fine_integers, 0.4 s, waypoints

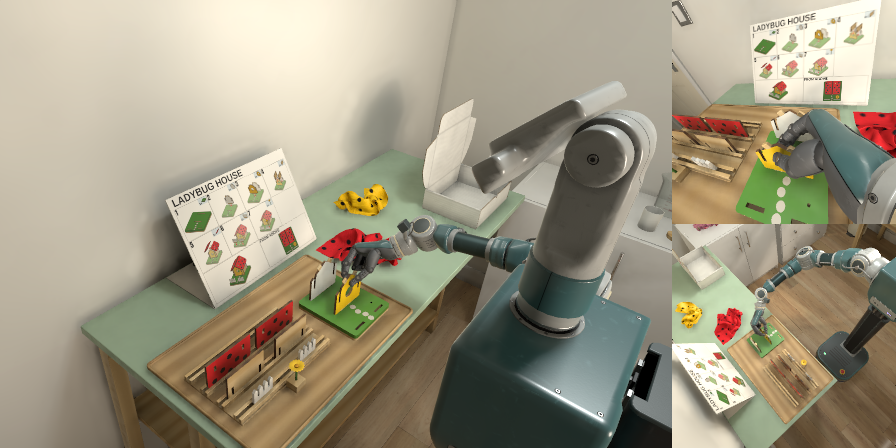R 537 -345 102, 3 73 -69, 100 -1 3, 3, tips 17 37 124, 21 55 125, 9 56 125, -10 43 56, -22 42 51. Base. Camera -3 489 903, 49 -68 -54, -78 -62 7
53719,-34461,10219,-17496,-17569,-7886,299,1747,3749,12387,2082,5541,12534,876,5554,12475,-979,4312,5605,-2164,4151,5067,0,0,0

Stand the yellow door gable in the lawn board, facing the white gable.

53690,-34414,10163,-17504,-17567,-7849,1546,1591,3004,12397,2075,6266,12530,868,6334,12481,-979,4262,5806,-2114,3951,5267,-8,-12,2
